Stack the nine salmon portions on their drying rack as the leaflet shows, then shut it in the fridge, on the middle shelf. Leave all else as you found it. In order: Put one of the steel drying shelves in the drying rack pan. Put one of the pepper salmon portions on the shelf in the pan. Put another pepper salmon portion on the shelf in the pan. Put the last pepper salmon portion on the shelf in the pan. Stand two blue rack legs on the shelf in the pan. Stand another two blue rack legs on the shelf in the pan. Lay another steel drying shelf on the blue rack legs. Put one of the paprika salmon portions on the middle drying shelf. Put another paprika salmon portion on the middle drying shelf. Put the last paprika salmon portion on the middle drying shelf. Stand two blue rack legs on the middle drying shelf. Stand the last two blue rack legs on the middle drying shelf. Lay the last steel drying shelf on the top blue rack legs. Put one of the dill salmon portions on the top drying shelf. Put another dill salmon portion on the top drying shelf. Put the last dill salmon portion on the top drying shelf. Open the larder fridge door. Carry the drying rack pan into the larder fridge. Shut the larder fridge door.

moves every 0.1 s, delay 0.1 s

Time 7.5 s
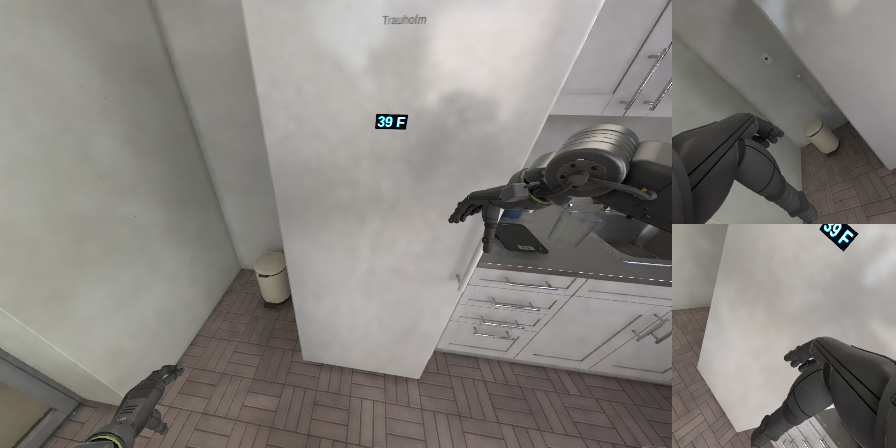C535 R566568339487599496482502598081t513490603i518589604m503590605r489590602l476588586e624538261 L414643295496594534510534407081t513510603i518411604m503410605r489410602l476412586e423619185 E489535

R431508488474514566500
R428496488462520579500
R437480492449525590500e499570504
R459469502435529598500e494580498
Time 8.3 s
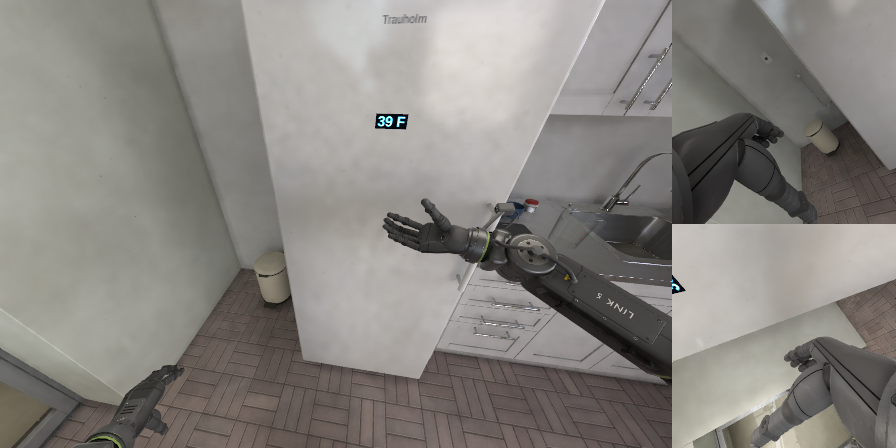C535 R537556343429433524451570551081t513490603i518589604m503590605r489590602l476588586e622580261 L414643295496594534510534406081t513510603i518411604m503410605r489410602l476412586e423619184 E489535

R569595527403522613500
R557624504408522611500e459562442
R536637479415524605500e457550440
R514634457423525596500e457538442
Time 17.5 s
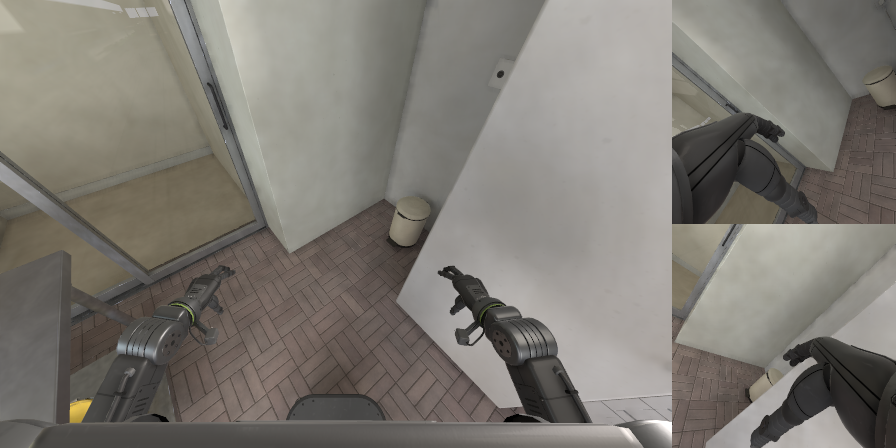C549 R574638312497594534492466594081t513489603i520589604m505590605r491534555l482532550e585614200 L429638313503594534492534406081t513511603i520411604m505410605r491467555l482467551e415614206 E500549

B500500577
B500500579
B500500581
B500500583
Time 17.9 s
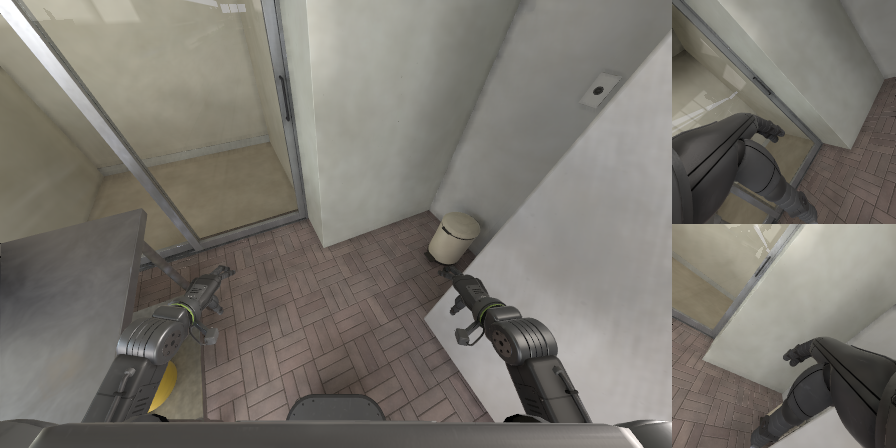C549 R574638312497594534492466594081t513489603i520589604m505590605r491534555l482532550e585614200 L429638313503594534492534406081t513511603i520411604m505410605r491467555l482467551e415614206 E500549

B500500584
B500500585
B500500586
B500500586
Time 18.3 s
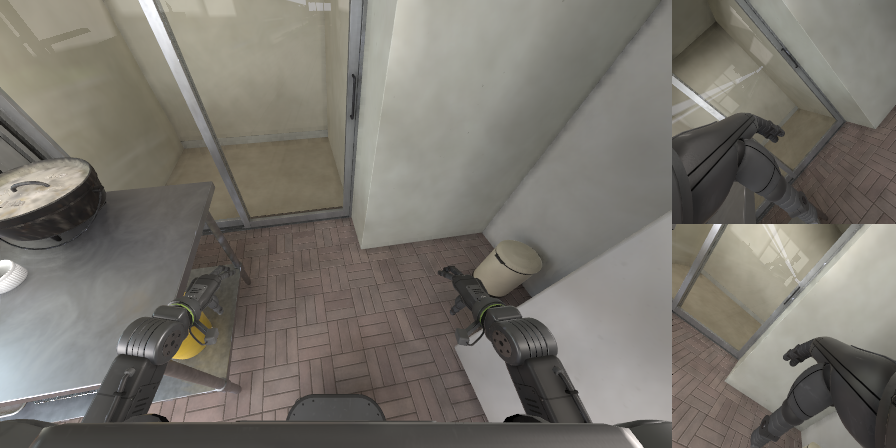C549 R574638312497594534492466594081t513489603i520589604m505590605r491534555l482532550e585614200 L429638313503594534492534406081t513511603i520411604m505410605r491467555l482467551e415614206 E500549

B500500587
B500500587
B500500587
B500500587
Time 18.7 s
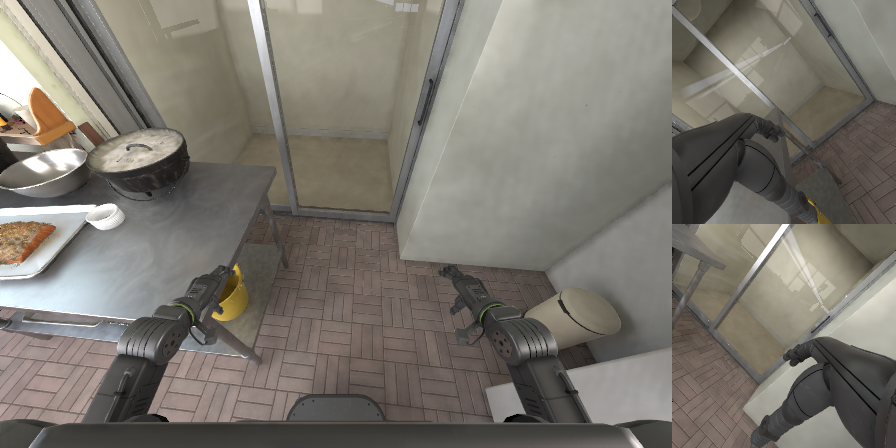C549 R574638312497594534492466594081t513489603i520589604m505590605r491534555l482532550e585614200 L429638313503594534492534406081t513511603i520411604m505410605r491467555l482467551e415614206 E500549

B500500587
B500500585
B500500584
B500500583
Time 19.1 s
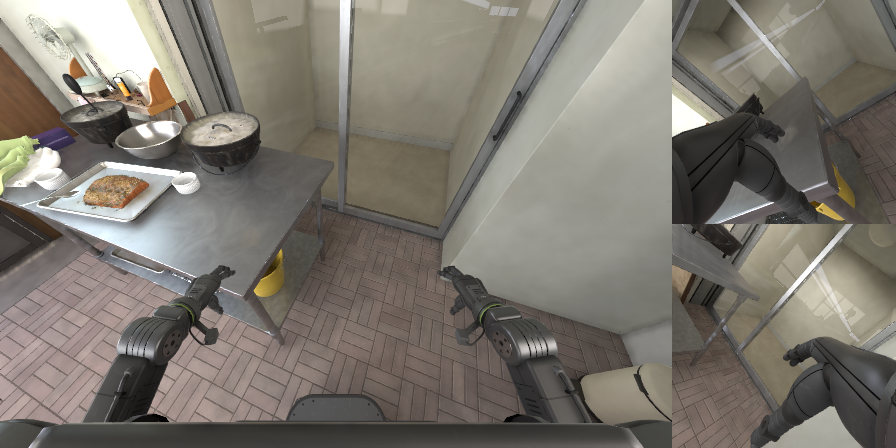C549 R574638312497594534492466594081t513489603i520589604m505590605r491534555l482532550e585614200 L429638313503594534492534406081t513511603i520411604m505410605r491467555l482467551e415614206 E500549

B500500582
B500500581
B500500579
B500500576
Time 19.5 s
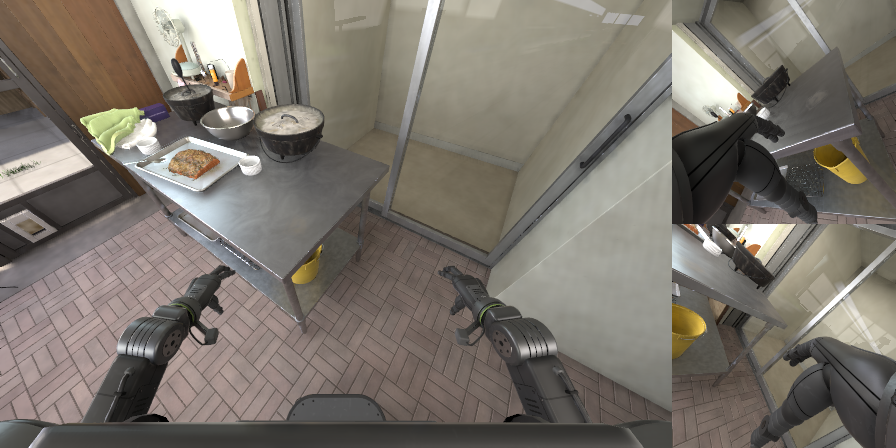C549 R574638312497594534492466594081t513489603i520589604m505590605r491534555l482532550e585614200 L429638313503594534492534406081t513511603i520411604m505410605r491467555l482467551e415614206 E500549

B500500574
B500500572
B500500569
B500500566
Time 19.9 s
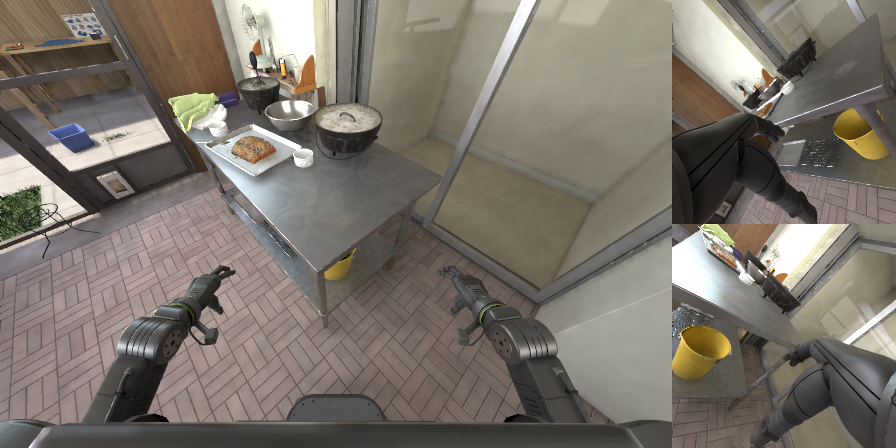C549 R574638312497594534492466594081t513489603i520589604m505590605r491534555l482532550e585614200 L429638313503594534492534406081t513511603i520411604m505410605r491467555l482467551e415614206 E500549

B500500563
B500500560
B500500556
B500500553
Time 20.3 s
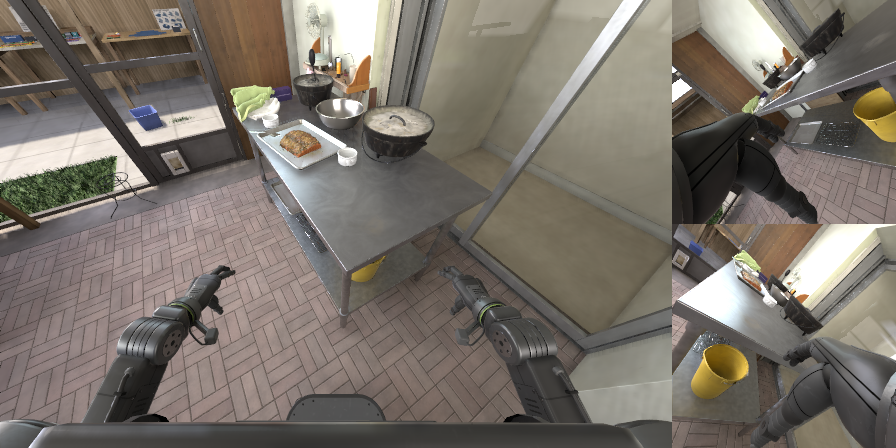C549 R574638312497594534492466594081t513489603i520589604m505590605r491534555l482532550e585614201 L429638313503594534492534406081t513511603i520411604m505410605r491467555l482467551e415614205 E500549

B500500549
B500500546
B500500542
B500500538
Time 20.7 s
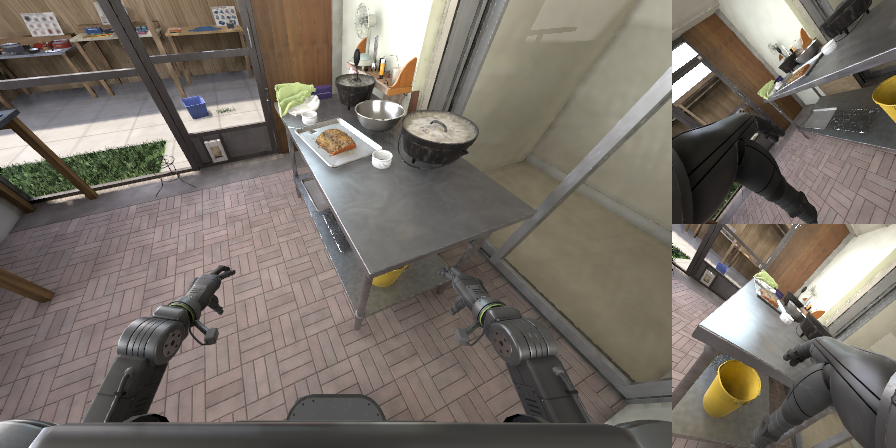C549 R574638312497594534492466594081t513489603i520589604m505590605r491534555l482532550e585614201 L429638313503594534492534406081t513511603i520411604m505410605r491467555l482467551e416614205 E500549

B500500533
B500500529
B500500525
B500500521
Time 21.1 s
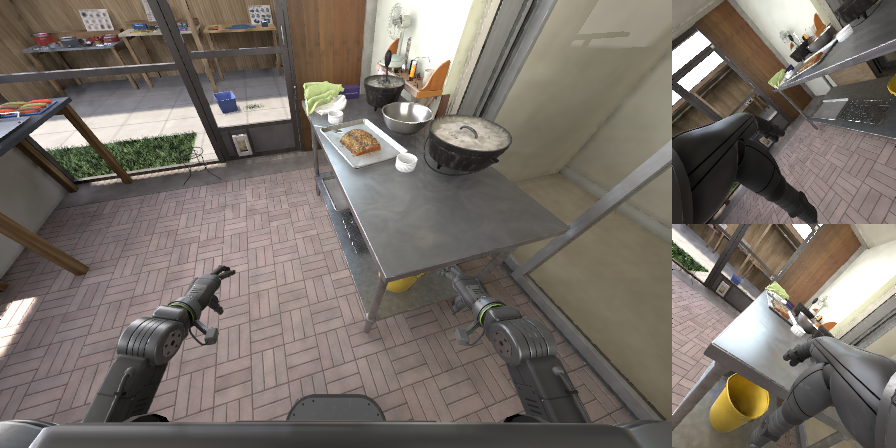C549 R574638312497594534492466594081t513489603i520589604m505590605r491534555l482532550e586614202 L429638313503594534492534406081t513511603i520411604m505410605r491467555l482467551e416614204 E500549

B500500516
B500500511
B500500507
hold
